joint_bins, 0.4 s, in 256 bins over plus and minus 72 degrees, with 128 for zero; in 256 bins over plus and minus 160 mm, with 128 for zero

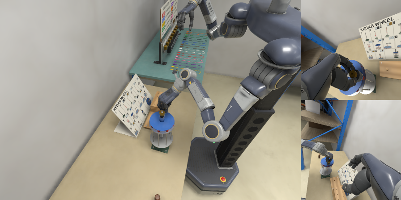R joints 85 67 -34 108 117 -102 -1, 332 -292 1371, 0 42 -91, 79 55 26, 56, tips 15 11 124, 24 82 125, 7 82 126, -10 40 66, -21 39 60. L joints 25 37 -80 104 0 -102 78, 450 63 1053, 0 0 -100, -93 -36 0, 20, tips 15 -29 124, 24 -65 126, 6 -63 125, -10 -40 66, -22 -39 60. Torso joints 779. Base. Camera 474 711 1753, 7 -71 -71, -100 -6 -4

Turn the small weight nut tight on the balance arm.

128 128 128 128 128 128 128 149 128 128 128 128 128 128 128 128 128 128 128 128 128 128 128 133 128 125 130 130 133 122 3 130 104 120 126 141 124 128 136 124 128 128 124 129 128 124 128 128 128 128
